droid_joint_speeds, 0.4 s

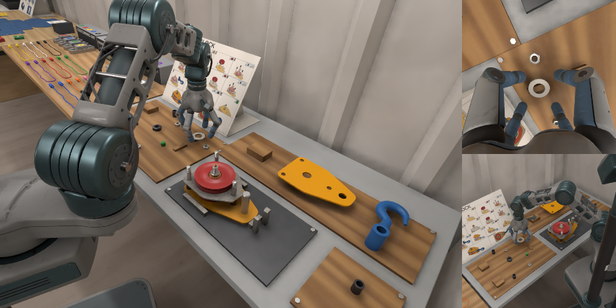R joints 22 -71 46 77 0 58 -82, 525 293 36, 0 0 -100, -65 76 0, 77, tips 0 -46 157, 50 0 158, 0 50 158, -49 0 158. Torso joints 580. Base. Camera 252 -461 540, 38 70 -60, 90 -44 5

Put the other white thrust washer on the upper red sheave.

[0.00, 0.01, 0.08, 0.02, 0.00, -0.09, 0.00, 0.62, 0.000, 0.016, -0.002, -0.021, 0.000, -0.006, 0.000, -0.021, -0.006, 0.022, 0.000, -0.006, 0.000, 0.000, 0.000, 0.000]
